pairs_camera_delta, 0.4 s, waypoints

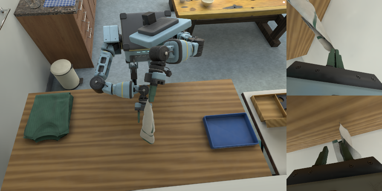R -3 170 1109, -5 99 10, 100 5 -2, 41. L 36 16 763, -17 98 7, 42 14 -90, 2. Base. Camera 1172, 1 -49 -87

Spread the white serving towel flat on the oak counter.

R: position x=+4 y=+0 z=+0 rotation rx=-0.2 ry=+0.0 rz=-0.1 | L: position x=+0 y=+0 z=+1 rotation rx=+0.4 ry=-0.3 rz=+0.3 grip=-2 | base forward=+0 left=+0 turn_left=+0.0
